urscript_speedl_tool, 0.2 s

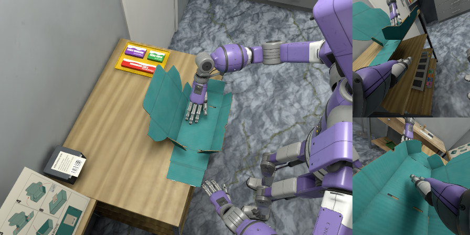R 96 1129 675, 9 99 15, -35 17 -92, 31, tips 55 104 75, 27 143 97, 4 157 97, -18 146 97. L 161 1187 228, 3 100 -5, 41 -6 -91, 29, tips 55 -104 74, 27 -144 97, 5 -153 102, -17 -145 97. Base. Camera 1994, -1 88 47, 100 2 0

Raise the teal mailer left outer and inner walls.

speedl(in_tool([0.001, 0.002, 0.006, 0.00, 0.00, 0.00]), a=5) # right
rq_move(213) # right
set_thumb([0.000, 0.000, 0.000]) # right
set_index([0.000, 0.000, 0.000]) # right
set_middle([-0.001, -0.005, 0.005]) # right
set_ring([0.000, -0.002, 0.002]) # right
speedl(in_tool([-0.072, -0.071, 0.003, 0.01, -0.03, -0.01]), a=5) # left
rq_move(178) # left
set_thumb([0.000, 0.000, 0.000]) # left
set_index([0.000, 0.000, 0.000]) # left
set_middle([0.000, 0.000, 0.000]) # left
set_ring([0.000, 0.000, 0.000]) # left
set_base([0.000, 0.000, 0.00])
